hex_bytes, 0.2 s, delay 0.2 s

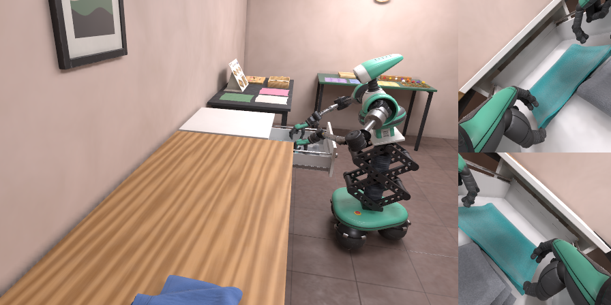R 531 869 2378, -20 98 -2, -98 -20 -4, 47, tips 15 16 124, 24 78 125, 6 77 125, -10 40 66, -21 39 60. L 500 886 2130, -18 98 7, 88 19 -43, 46, tips 15 -16 125, 24 -77 125, 6 -78 125, -10 -40 66, -21 -39 60. Base. Camera 1540, 1 39 92, 100 -3 0

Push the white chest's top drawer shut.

7FA81078880080080083F8008008008008008008008008008008008008008008007F080678A800800800834800800800800800800800800800800800800800800800800800800
